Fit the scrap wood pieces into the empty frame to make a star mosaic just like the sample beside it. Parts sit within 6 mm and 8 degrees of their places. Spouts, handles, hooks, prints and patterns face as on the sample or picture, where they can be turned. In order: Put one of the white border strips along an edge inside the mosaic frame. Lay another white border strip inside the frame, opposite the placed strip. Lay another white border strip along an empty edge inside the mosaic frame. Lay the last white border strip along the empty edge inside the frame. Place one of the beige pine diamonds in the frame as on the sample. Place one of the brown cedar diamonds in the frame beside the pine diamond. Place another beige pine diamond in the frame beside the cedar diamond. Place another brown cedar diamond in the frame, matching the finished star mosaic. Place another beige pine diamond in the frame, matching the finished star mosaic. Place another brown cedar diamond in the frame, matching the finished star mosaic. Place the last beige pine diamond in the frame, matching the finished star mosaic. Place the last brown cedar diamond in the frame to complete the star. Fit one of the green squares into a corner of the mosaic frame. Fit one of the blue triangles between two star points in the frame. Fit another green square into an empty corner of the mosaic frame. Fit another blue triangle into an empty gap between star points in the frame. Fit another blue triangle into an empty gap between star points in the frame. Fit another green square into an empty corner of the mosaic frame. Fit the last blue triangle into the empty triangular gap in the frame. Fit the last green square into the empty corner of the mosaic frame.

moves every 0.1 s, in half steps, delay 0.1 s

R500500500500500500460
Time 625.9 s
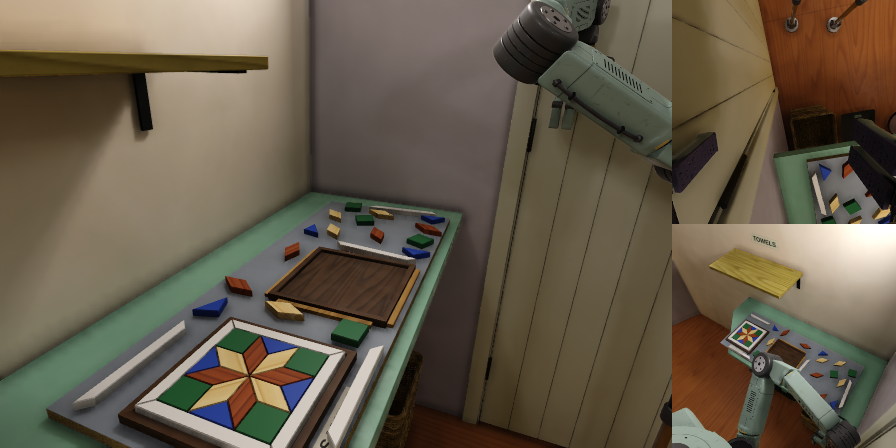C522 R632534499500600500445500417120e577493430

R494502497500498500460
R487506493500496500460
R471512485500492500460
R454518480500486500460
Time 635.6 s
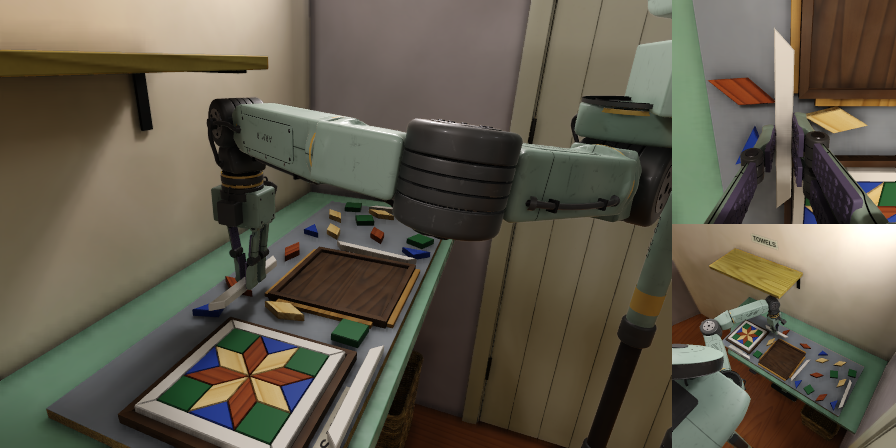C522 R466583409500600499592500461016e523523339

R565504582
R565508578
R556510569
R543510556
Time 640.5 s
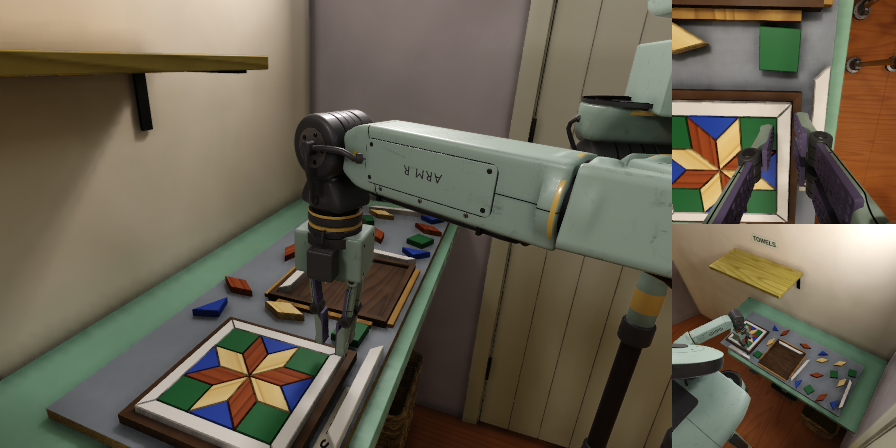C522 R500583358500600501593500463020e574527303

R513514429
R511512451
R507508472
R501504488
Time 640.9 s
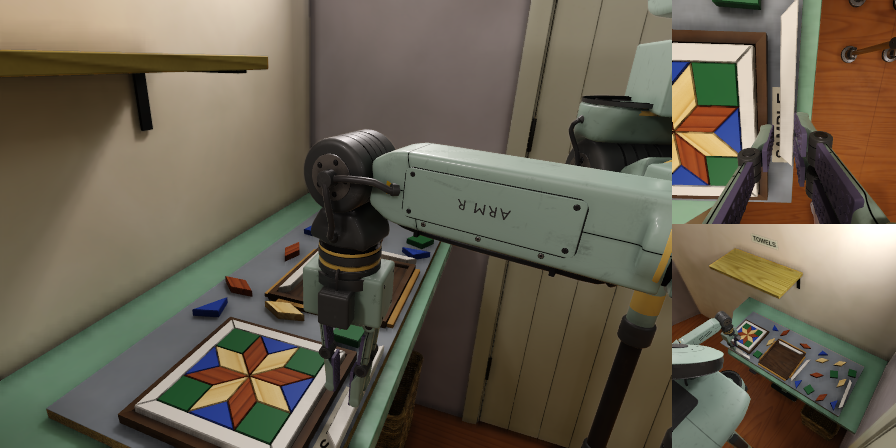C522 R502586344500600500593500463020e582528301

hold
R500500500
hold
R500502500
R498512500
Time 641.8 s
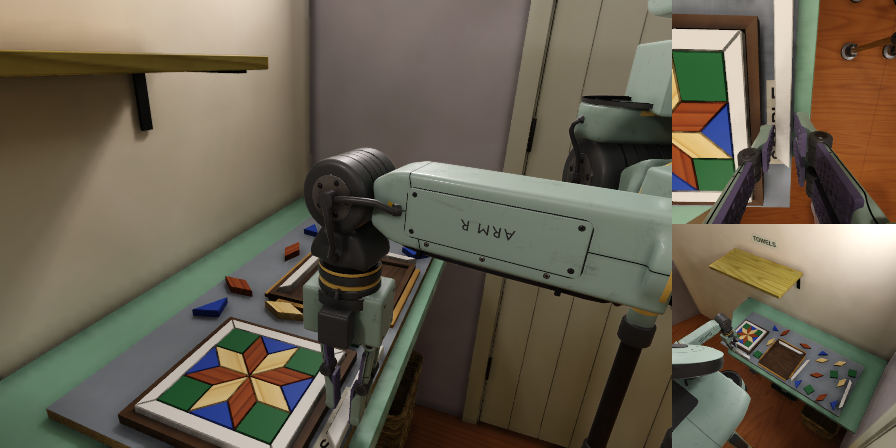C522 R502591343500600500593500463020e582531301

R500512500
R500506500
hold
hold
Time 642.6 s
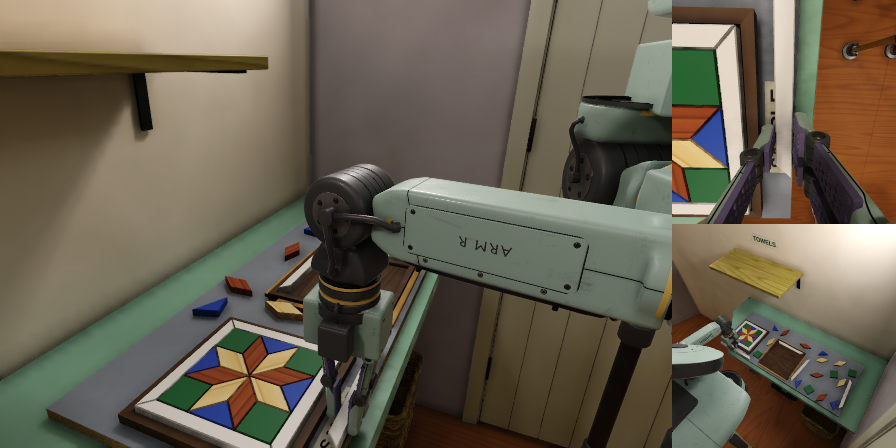C522 R502593343500600500593500462016e582532301

hold
hold
hold
hold
R500490500
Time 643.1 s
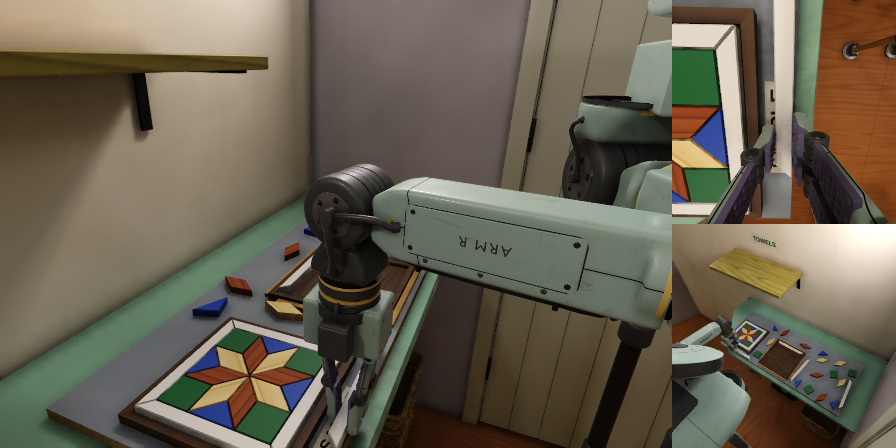C522 R502593343500600500593500462016e582532301

R500478500
R500466502
R501462508
R508466525e492490503
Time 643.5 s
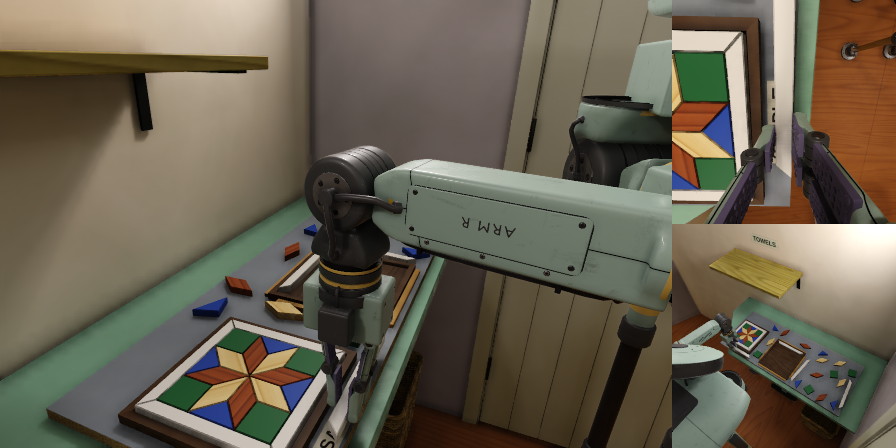C522 R502587344500600500593500462016e582528301

R514476543
R520488566
R524496587
R527500597
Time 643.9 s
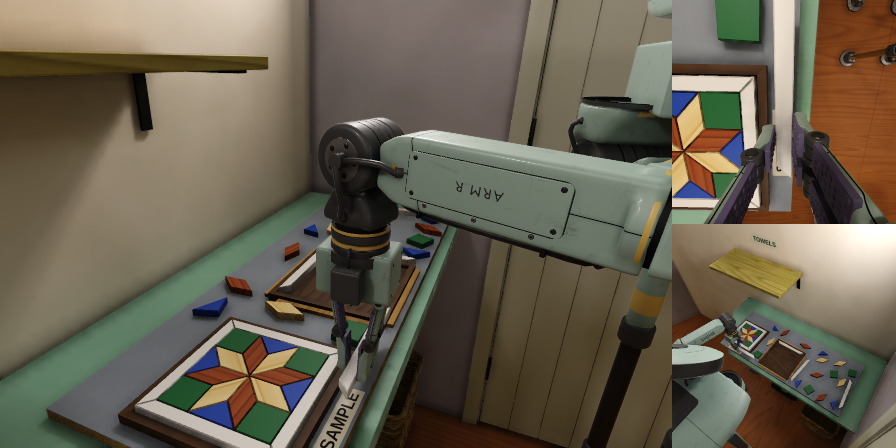C522 R506584358500600499593500463016e577527302

R530500605502502500500
R532500605
R532500607
R532504607
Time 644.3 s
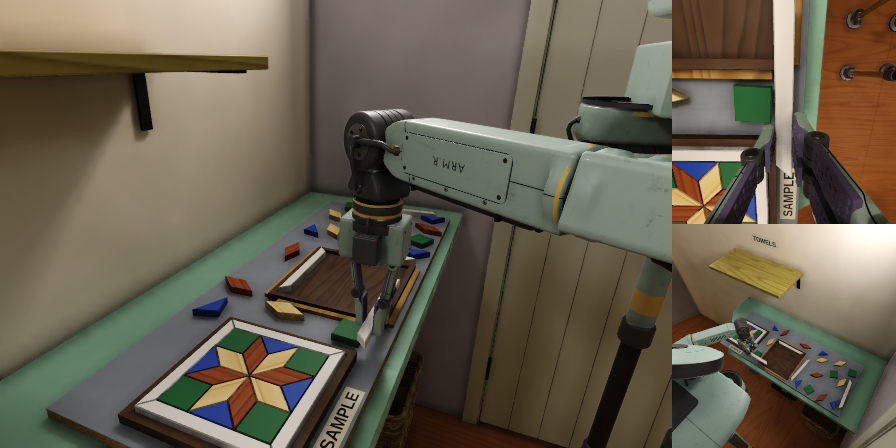C522 R512584378500600500592500462016e568525305

R529506601
R528508593
R521508572
R515508550
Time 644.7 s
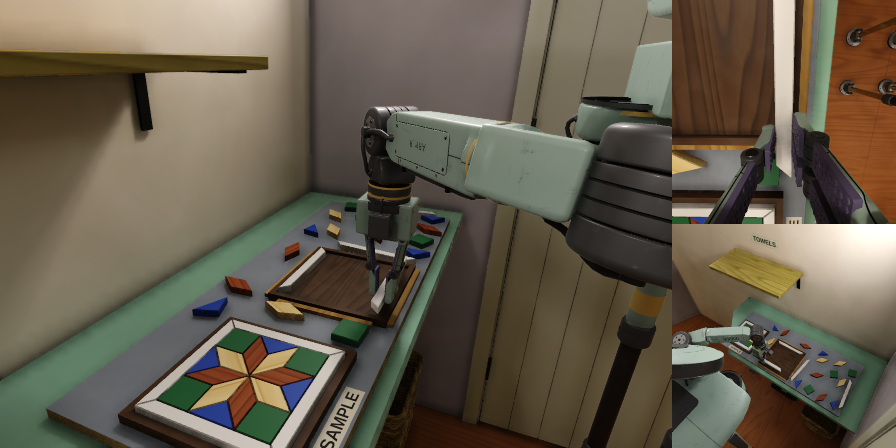C522 R519585401500600500592500462016e548521315

R509506531
R503502514
hold
hold
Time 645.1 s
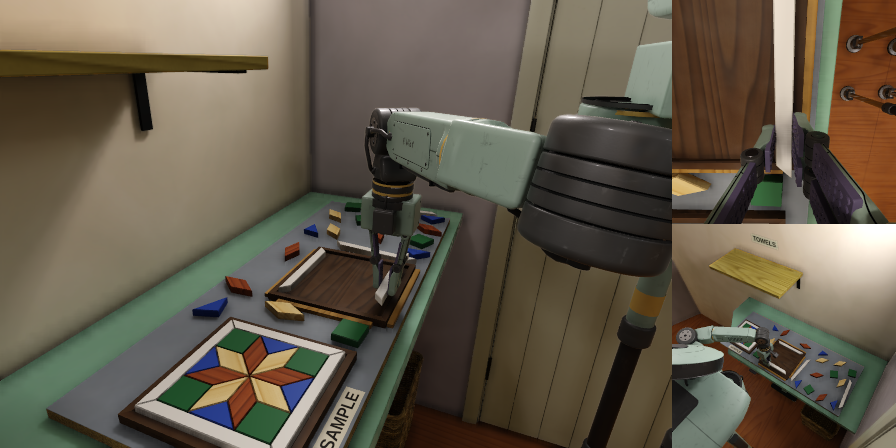C522 R520586405500600500592500462016e544521318

hold
R500506500500502500500
R500512500
R500516500
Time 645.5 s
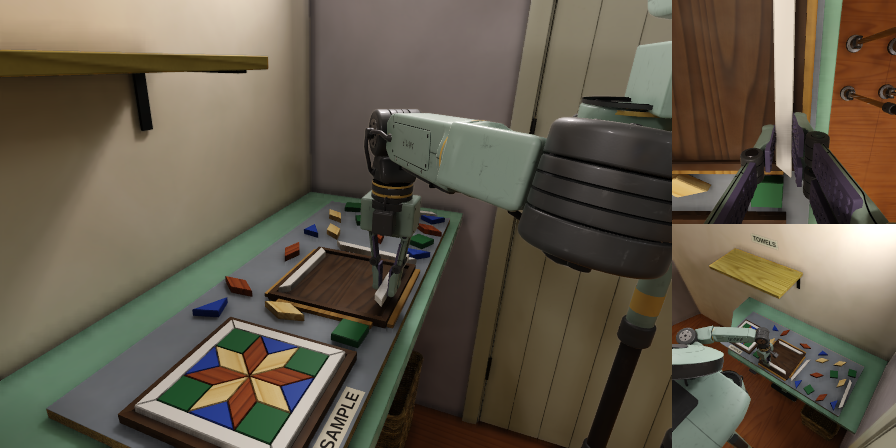C522 R520587405500600500592500461016e544521318

R500516500
R500514500
R500512500
R500508500
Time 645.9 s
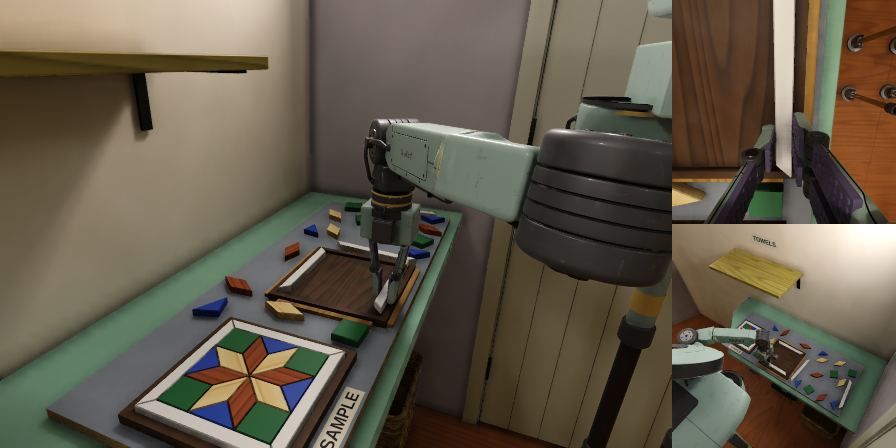C522 R520591405500600500592500461016e544523318

R500506500
hold
hold
hold
R500500500500500500510
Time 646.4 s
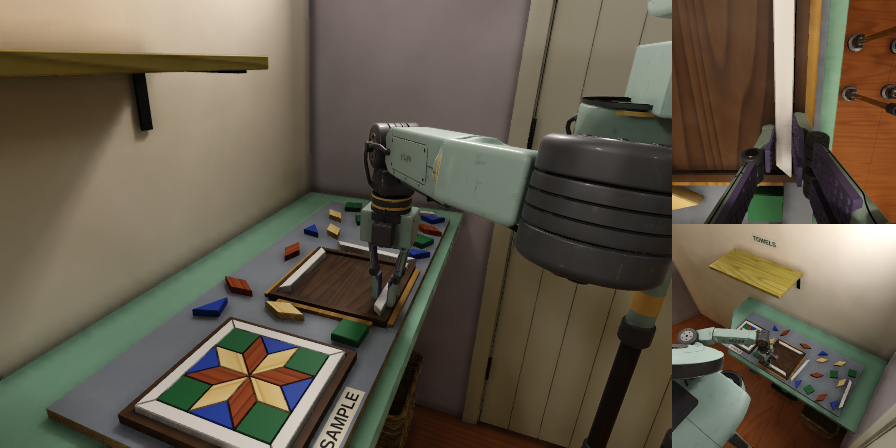C522 R520591405500600500592500461016e544523318

R500500500500500500507
hold
hold
hold
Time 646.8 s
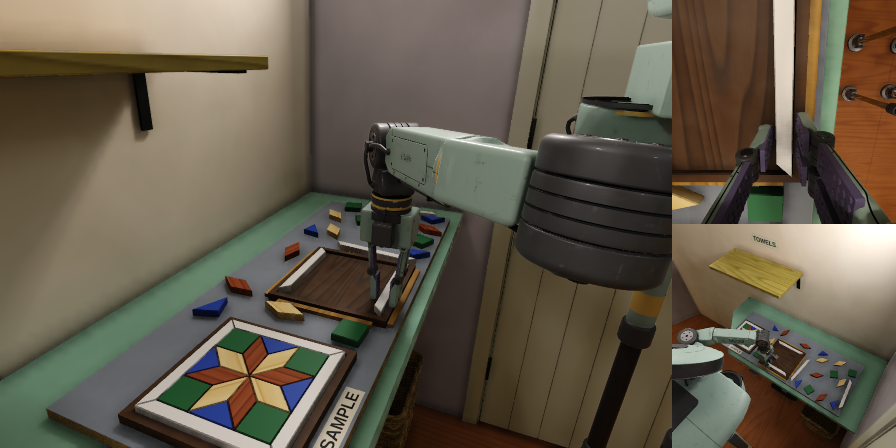C522 R520591405500600500592500461023e544523318

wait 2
R500490500
R502478502500498500500
R501466508500492500500
R498464518500484500484
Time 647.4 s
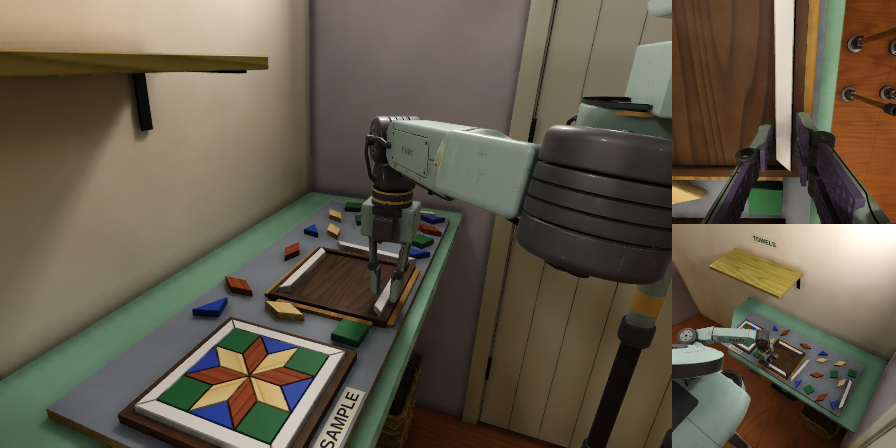C522 R521588405500600500593500462023e544522318

R497474534500470500500
R499488550500458498500
R500496564500446500500
R499500574500438500500
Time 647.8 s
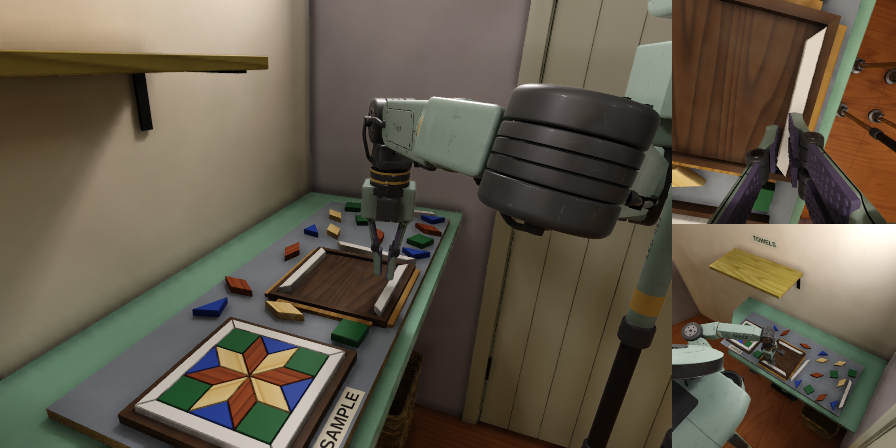C522 R520583414500600500599500487005e538517324

R499500576500434500500
R497500578500434500500
R499500576500434500500
R499500576500434500500
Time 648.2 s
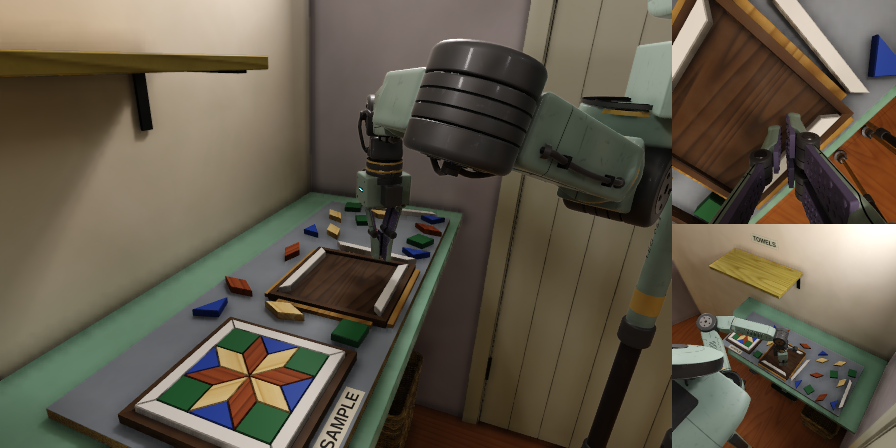C522 R520583433500600499591500541004e524508344

R499504576502434500500e457508572
R499508574502436500500e456532566
R498512562502444500500e468520561
R499510554500452502500
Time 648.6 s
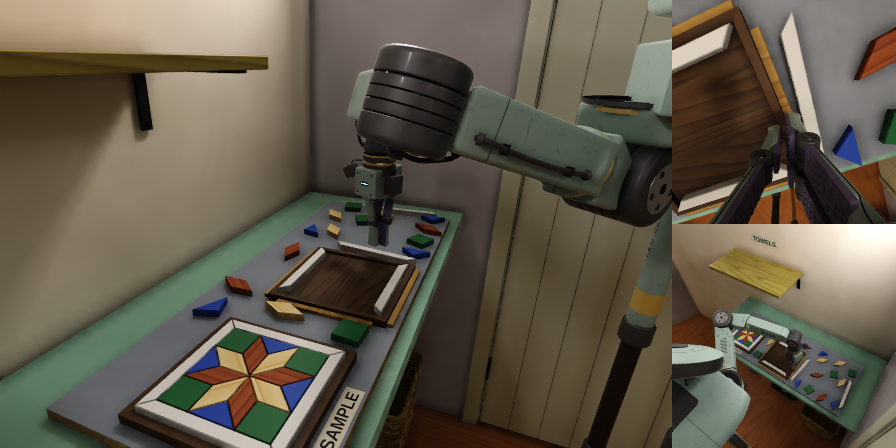C522 R520585449501600500563500578004e515511359

R499506536500466502500
R500506520502480500500
R499504510
hold
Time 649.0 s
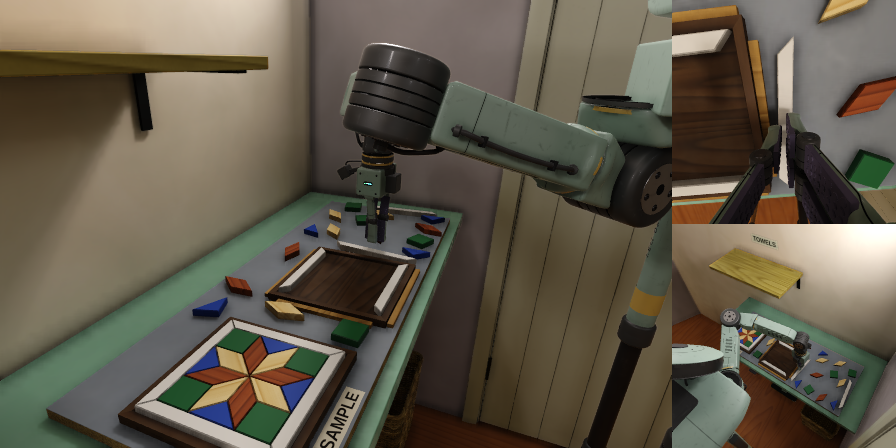C522 R519586454500600500548500588004e514510365

hold
hold
R502510498
R502520498
R502524498
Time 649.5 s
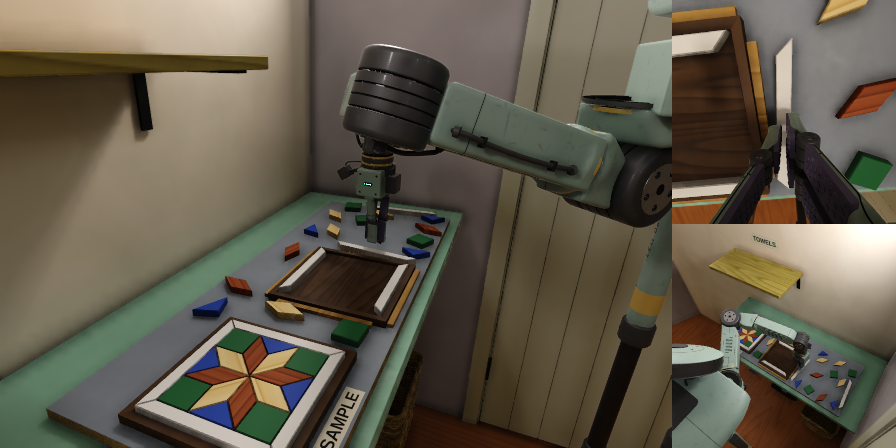C522 R520587454500600500548500588004e513511365

R502520498
R500514500
R500510502
R502506504
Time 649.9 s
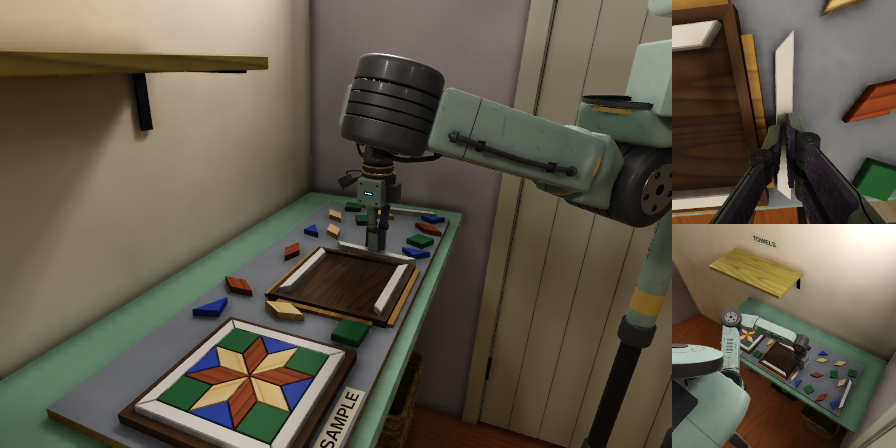C522 R520592454500600500548500588004e513513366

R503502506
R505502509
R505500509
R504494504
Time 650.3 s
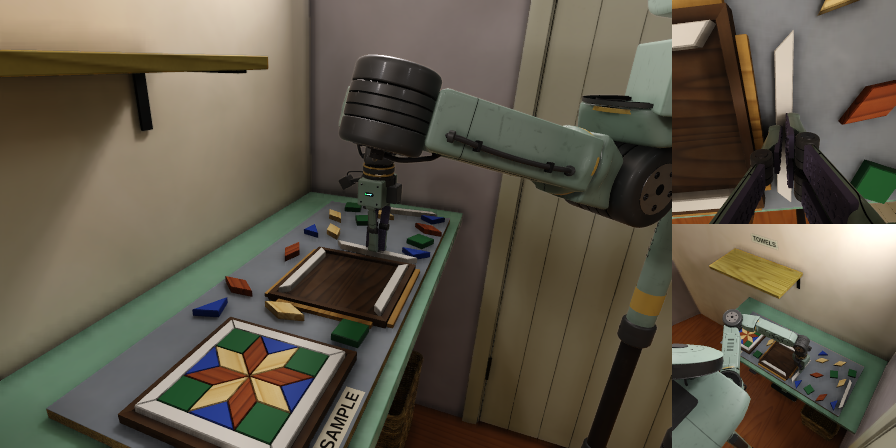C522 R521592456500600500548500588003e512513367

R502486502500500500519
R500482500
R498484500
R500490500
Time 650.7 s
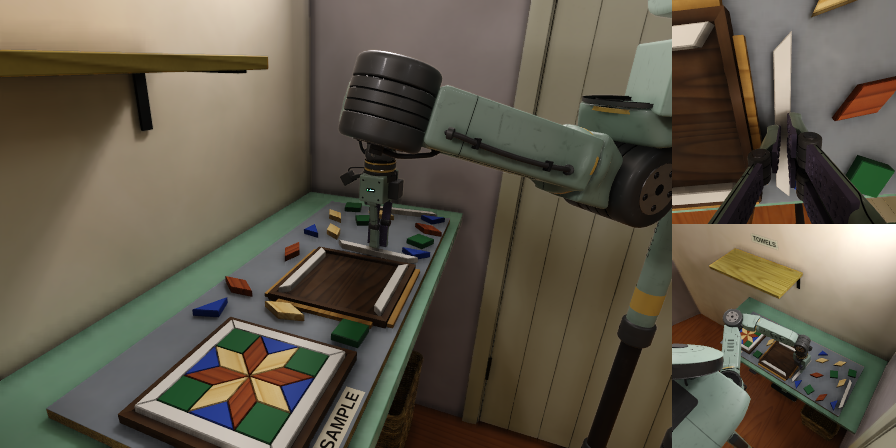C522 R521589456500600500548500588013e513511367

R500494500
hold
hold
hold
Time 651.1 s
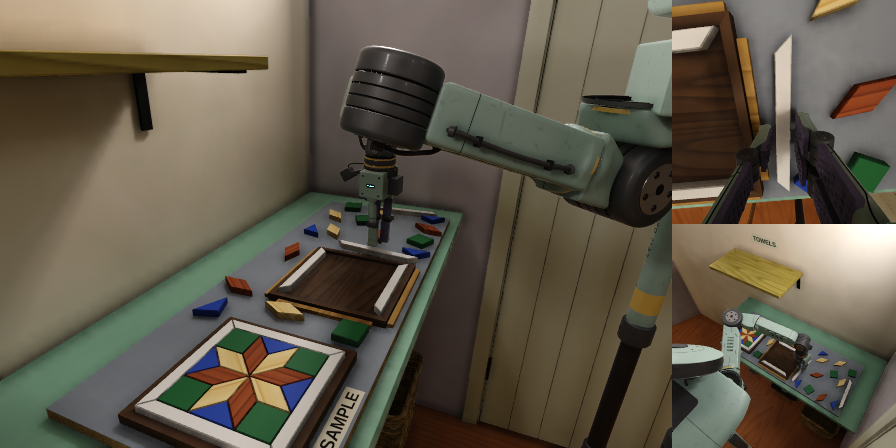C522 R521588456500600500548500588022e513511367

R479504512
R458506522498498500500
R456510524
R462514519
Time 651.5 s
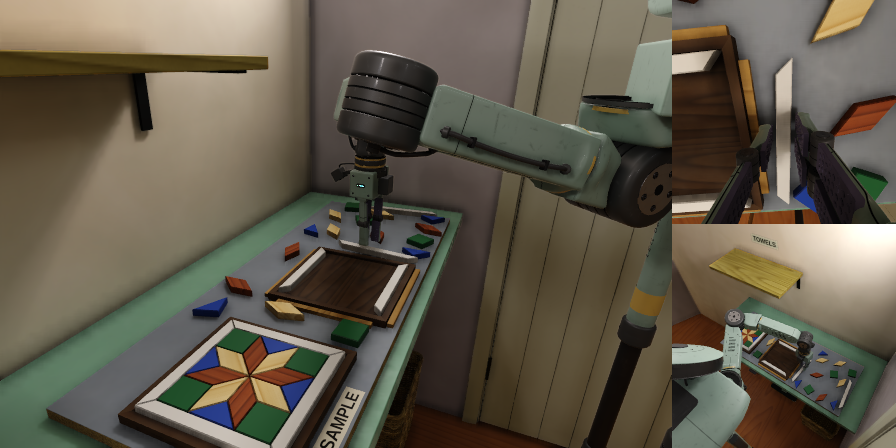C522 R515589459500600499547500588022e512512370

R479518510
R494520503
R500516500
R500510500
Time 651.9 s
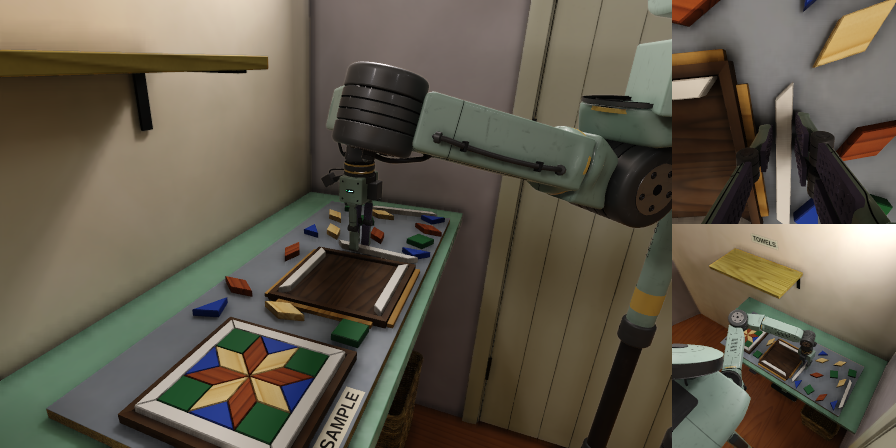C522 R511593461500600499547500588022e510515373

hold
hold
R500500500502500500487
hold
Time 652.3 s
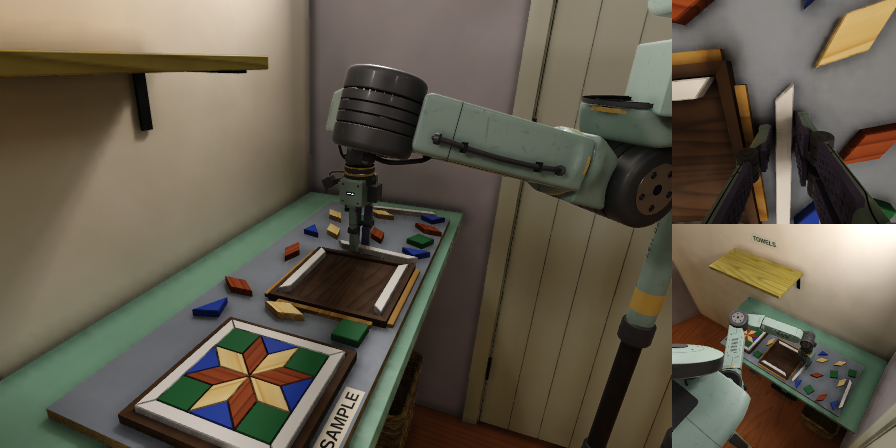C522 R511594461500600500547500588022e510515372

hold
hold
hold
hold
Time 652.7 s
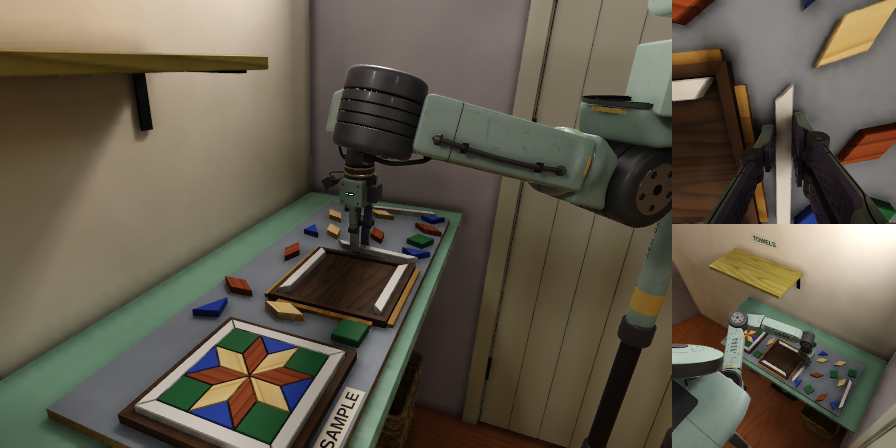C522 R511594461500600500547500588016e510515372

hold
hold
R500492500
R500482500
R498472498
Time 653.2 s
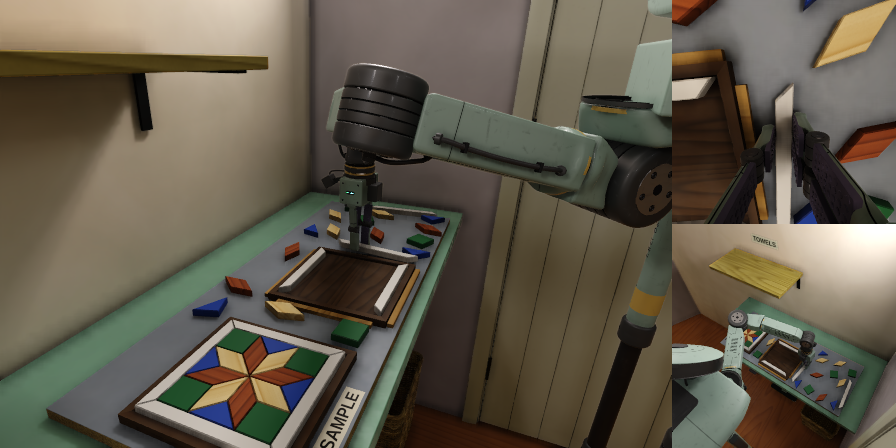C522 R511592461500600500547500588016e511514372

R497466494498498500500
R488470481498496500500
R479482464500492500500
R470494453500490500500
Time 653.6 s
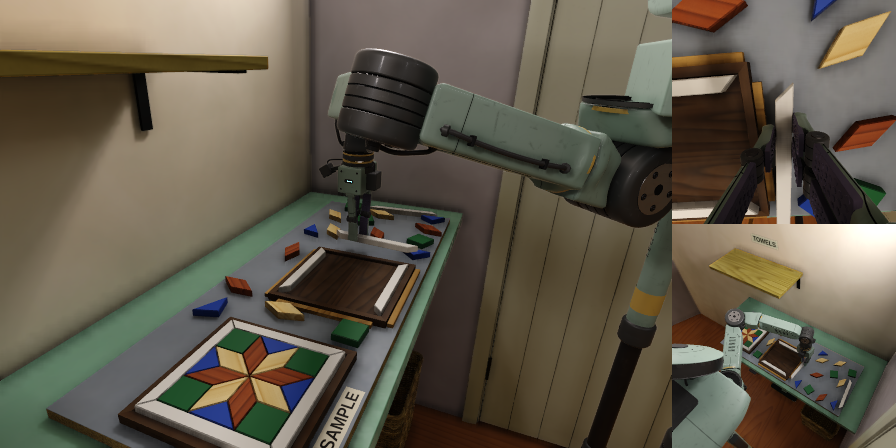C522 R509586458500600500545500589016e512511370

R469502449500490500500
R476504460500492500500
R486504477500494500500
R493502489
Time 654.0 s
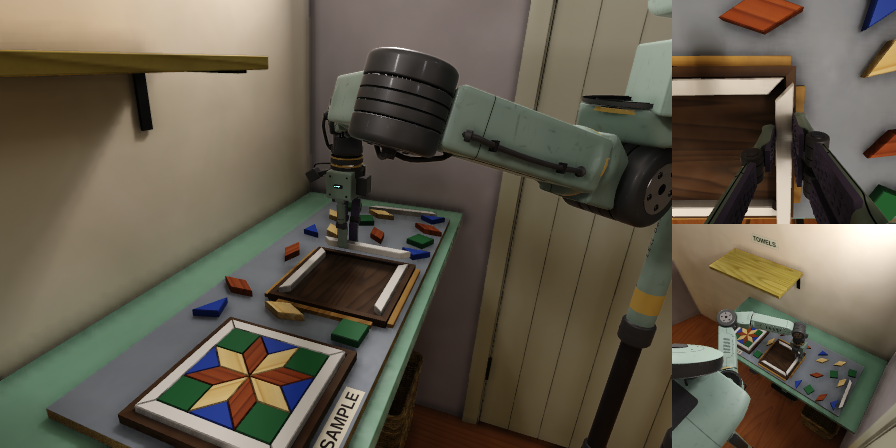C522 R504586449500600500539500592016e515511360

hold
hold
R498506500
R498510498
R498514500500502500500
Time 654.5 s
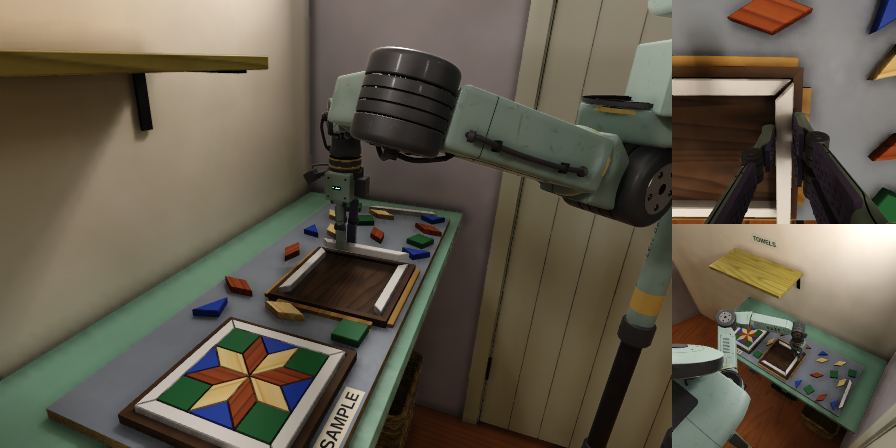C522 R503587448500600500538500592016e515512359

R500514500
R500514500
R500512500
R500508500
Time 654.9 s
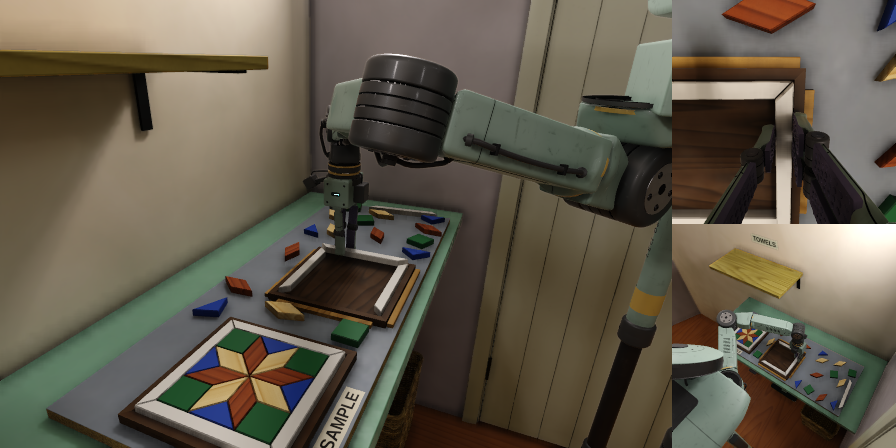C522 R503590448500600500539500592016e515513360

R500506500
hold
hold
hold
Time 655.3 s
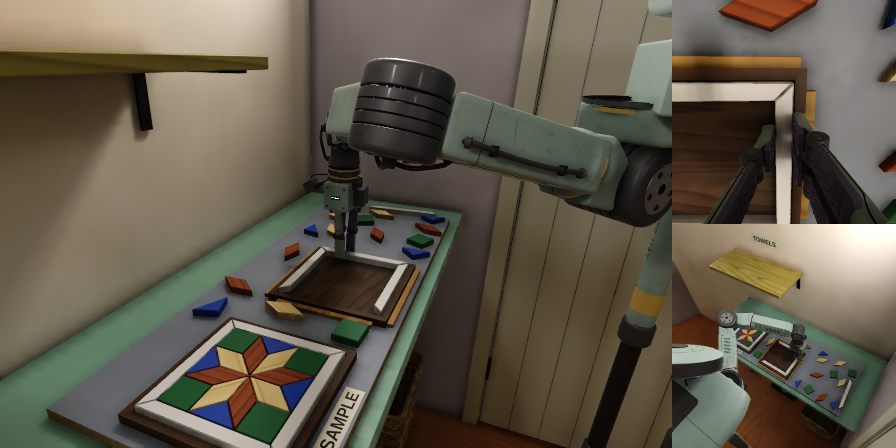C522 R503591448500600500539500592016e514513360

R500500500500500500510
R500500500500500500507
hold
hold
hold
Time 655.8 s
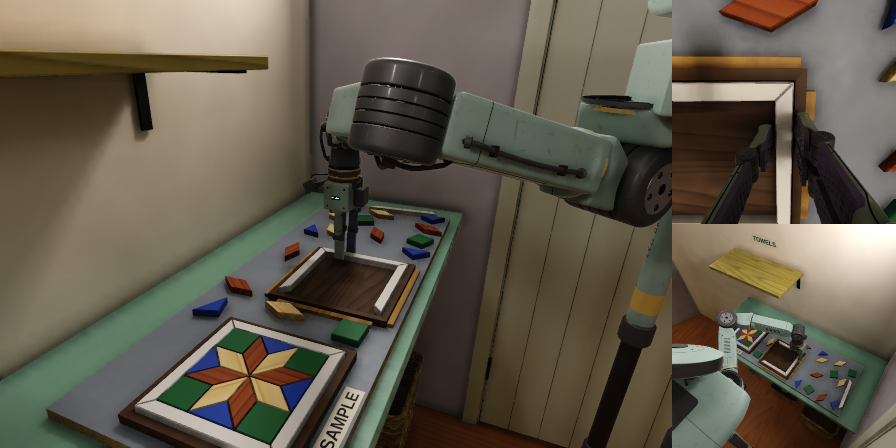C522 R503591448500600500539500592023e514513360

hold
R500488500
R502474502
R505464509
R512460521500498500503
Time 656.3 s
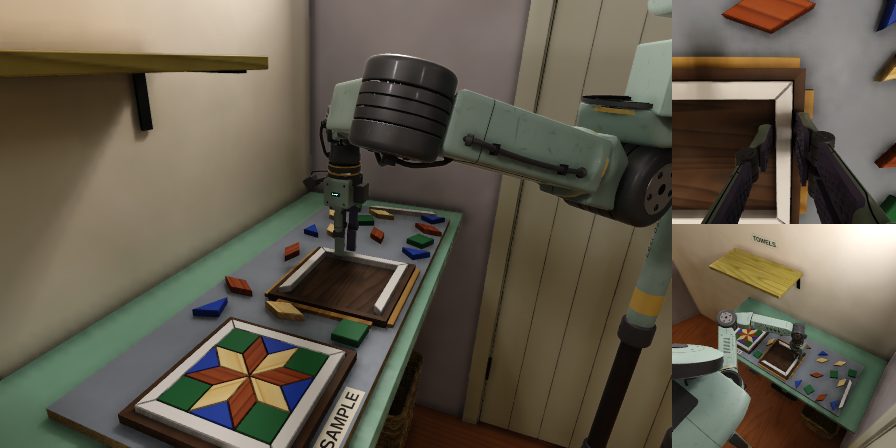C522 R503588448500600500539500592023e515511360

R523472538
R533486555500498500500
R540496570e484498569
R547500581500498500500e482502581
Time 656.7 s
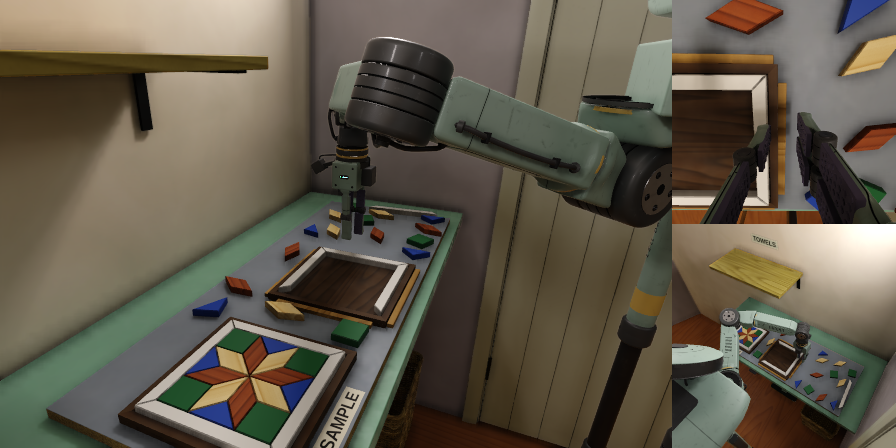C522 R508583456500600500538500593026e514509366

R550500585500496500500e486500585
R550500585500496500500e490500587
R549500583500496500500
R550500585
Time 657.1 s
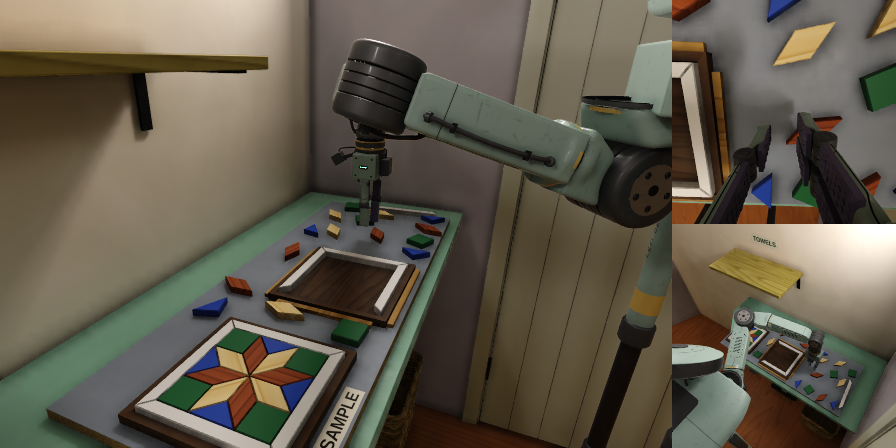C522 R519582476500600499535501594026e510509390

R548500585502498500500
R550500585502496500500
R550502585
R549502583500498500500
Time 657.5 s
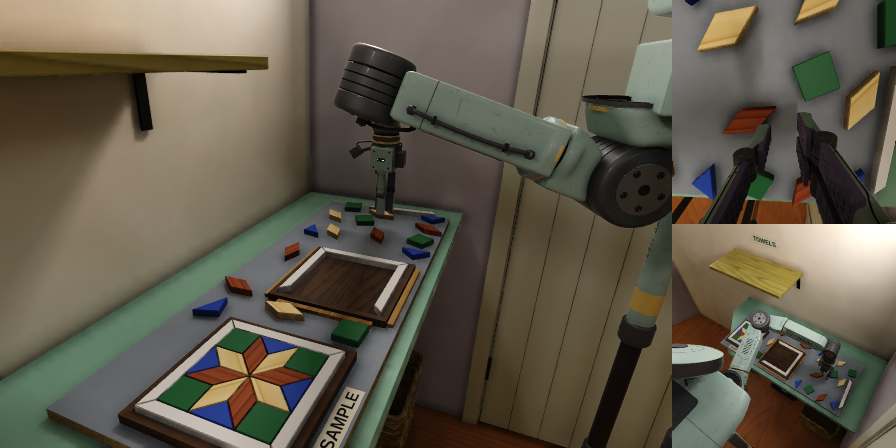C522 R529583493500600499533501594026e512509405

R549506583500498500500
R547510581502496500500
R540512570
R535514559502498500500
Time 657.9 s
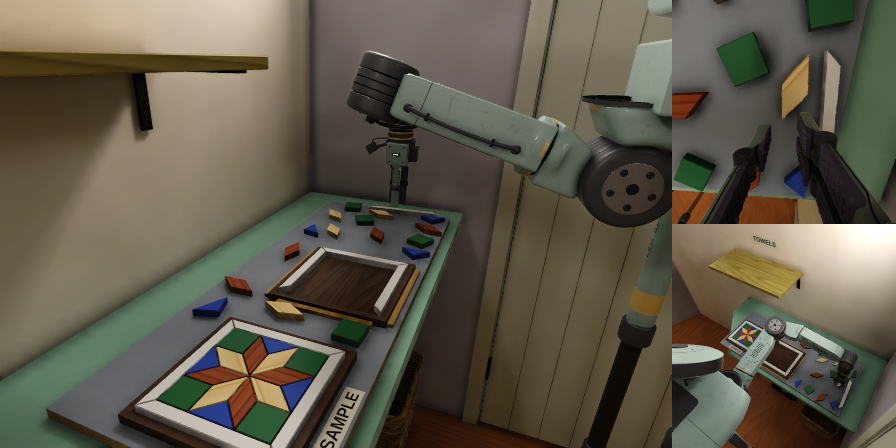C522 R541584513500600499531501595026e519512429

R524510542
R514506523
R505504511
hold
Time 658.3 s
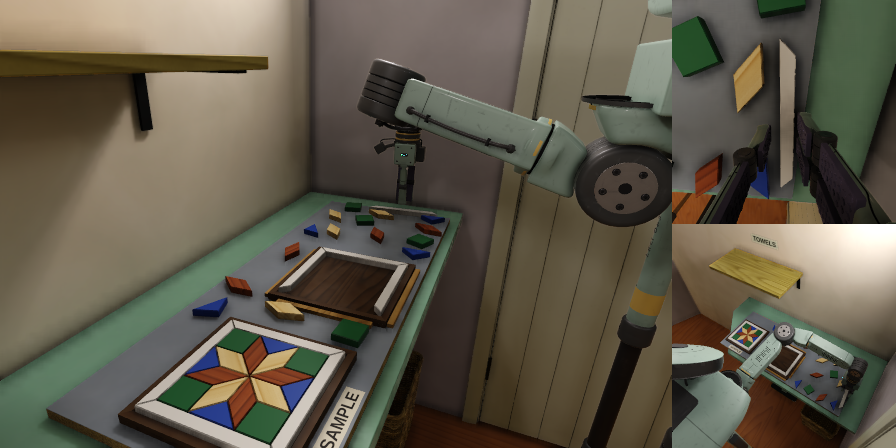C522 R546586521500600499530501595026e522514435

hold
hold
R502516498
R502532498
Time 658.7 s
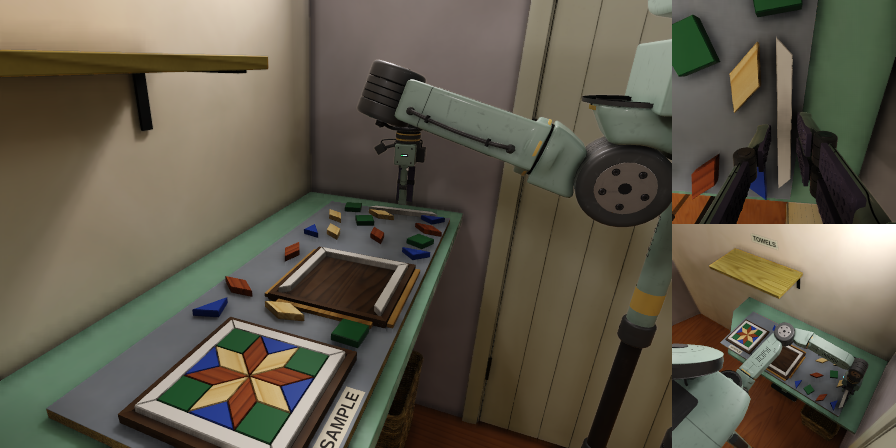C522 R546586521500600500530500595026e522514435

R502534500
R500526500500500500483
R500516500
R500508500
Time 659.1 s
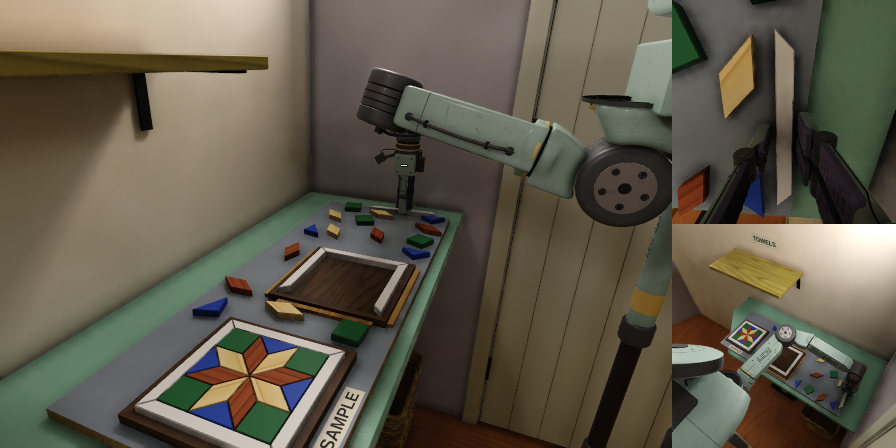C522 R546593521500600500530500595023e521517436

hold
hold
hold
hold
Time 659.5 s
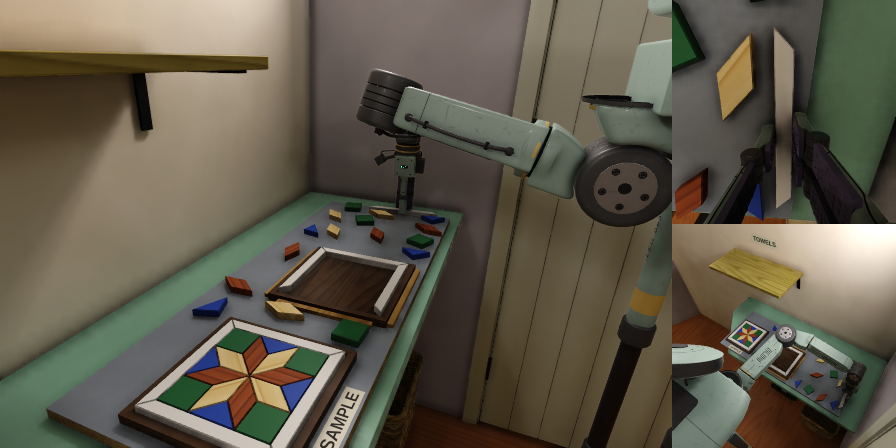C522 R546594521500600500530500595016e521517436

R500490500
R500476500
R500464498
R497458492
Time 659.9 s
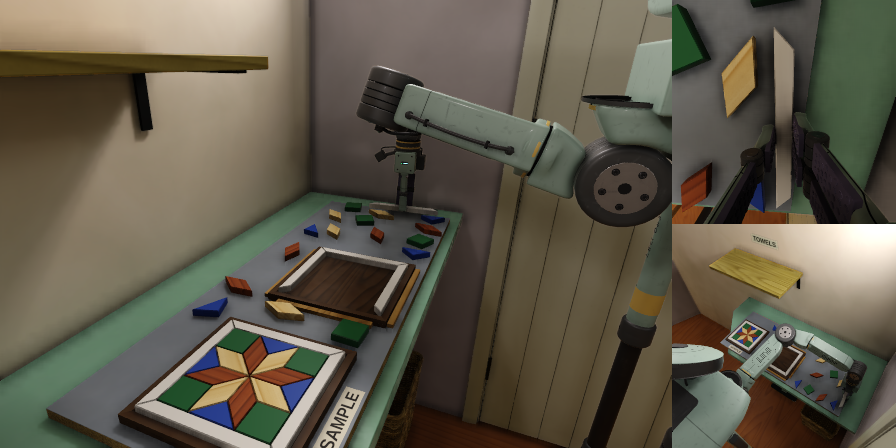C522 R546590521500600500530500595016e521516435

R490462479
R483470462
R475486441
R467494423500502500500
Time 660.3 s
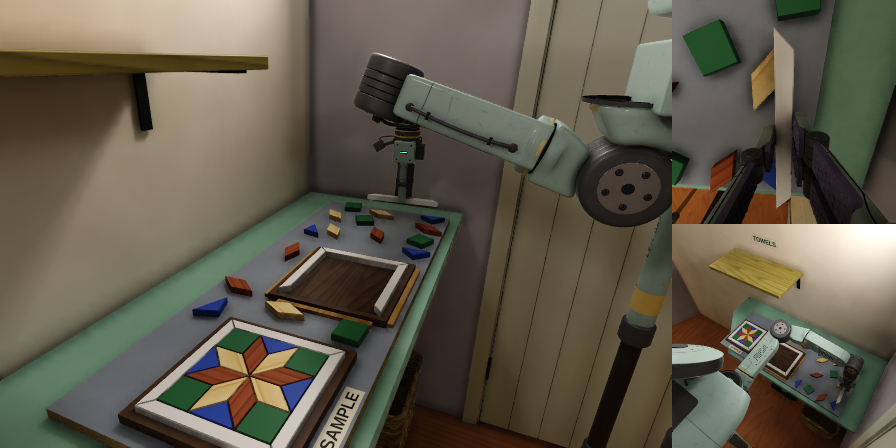C522 R542583513500600500530500595016e518510426

R464500414
R460500408498502500500
R461500406e477498403
R461500406498502498500e483500402
